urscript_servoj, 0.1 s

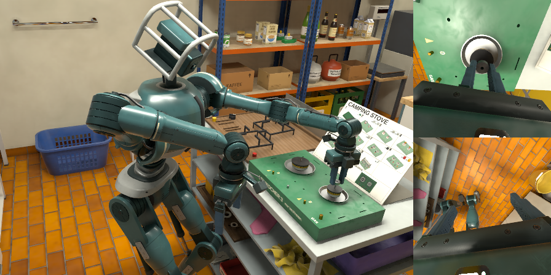R joints -23 130 23 115 -58 71 -144, 389 -304 1036, 0 0 -100, 0 -100 0, 110. L joints 82 17 -67 50 70 -100 160, 618 169 950, 0 0 -100, 76 65 0, 24. Torso joints 374. Base. Camera 653 -1040 1662, -37 81 -45, 90 44 4
servoj([-0.4003, 2.2750, 0.4079, 2.0146, -1.0074, 1.2369, -2.5083]) # right
rq_move(0) # right
servoj([1.4238, 0.2906, -1.1695, 0.8710, 1.2238, -1.7444, 2.7992]) # left
rq_move(198) # left
set_torso([0.374])
set_base([0.000, 0.000, 0.0000])

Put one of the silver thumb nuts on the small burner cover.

servoj([1.4213, 0.2872, -1.1685, 0.8625, 1.2260, -1.7473, 2.7956]) # left
rq_move(255) # left
set_base([0.000, 0.000, 0.0001])
